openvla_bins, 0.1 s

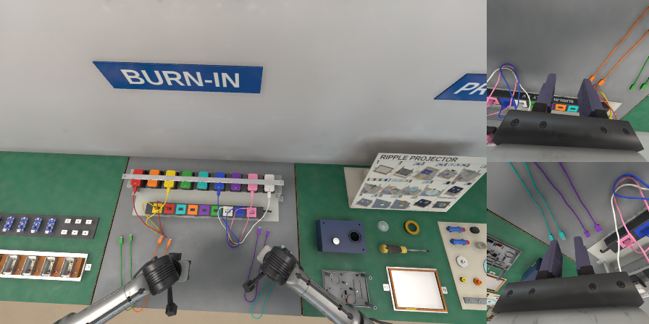R 92 335 714, 0 36 93, -76 -61 24, 22. L -215 357 708, 0 36 93, -100 -5 1, 38. Base. Head 0 69. Camera 941, 0 -36 -93

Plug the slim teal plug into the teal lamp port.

128 128 128 128 128 128 61 128 128 128 128 128 128 105 128 125 128 128 128
